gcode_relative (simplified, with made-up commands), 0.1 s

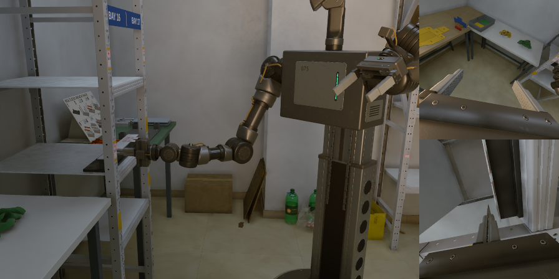R 677 -548 957, 71 -70 0, 0 0 -100, 0. L 466 328 1264, 77 -28 -58, -34 -94 0, 110. Base. Camera 1327 806 1380, -62 -74 -25, -77 64 0

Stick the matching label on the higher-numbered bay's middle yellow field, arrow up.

T1 G91 G1 X-0.4 Y0.0 Z0.4 A0.0 B0.0 C0.0 S0.4
